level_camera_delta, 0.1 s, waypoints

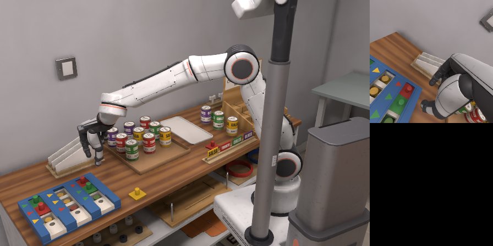R -343 681 1116, -5 100 4, -67 -6 74, 27, tips 21 33 176, 22 100 178, 9 62 105, -14 57 94, -30 56 84. Base. Camera 820, 0 44 90, 100 0 0

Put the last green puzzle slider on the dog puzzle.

R541487556500500499499t500500500i499499500m500500500r500500500l500500500 B500500500
